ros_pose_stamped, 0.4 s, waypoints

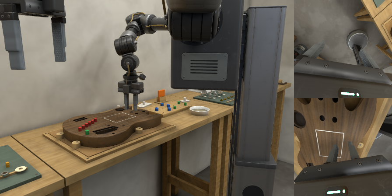R 377 -238 112, 1 0 -100, -98 21 -1, 32. L 322 460 403, 0 0 -100, 0 -100 0, 110. Base. Camera 33 863 443, 23 -94 -24, -97 -23 -1
right_pose: {position: {x: 0.3766, y: -0.2383, z: 0.1124}, orientation: {x: -0.630, y: 0.777, z: -0.002, w: 0.005}}
right_gripper: {position: 0.0323}
left_pose: {position: {x: 0.3219, y: 0.4602, z: 0.4031}, orientation: {x: 1.000, y: 0.000, z: 0.000, w: 0.001}}
left_gripper: {position: 0.1100}
base: {forward: 0.0000, left: 0.0000, turn_left: 0.000}

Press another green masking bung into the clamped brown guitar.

right_pose: {position: {x: 0.3086, y: -0.3764, z: 0.1119}, orientation: {x: -0.630, y: 0.777, z: -0.002, w: 0.002}}
left_pose: {position: {x: 0.3217, y: 0.4607, z: 0.4031}, orientation: {x: 1.000, y: 0.000, z: 0.000, w: 0.000}}
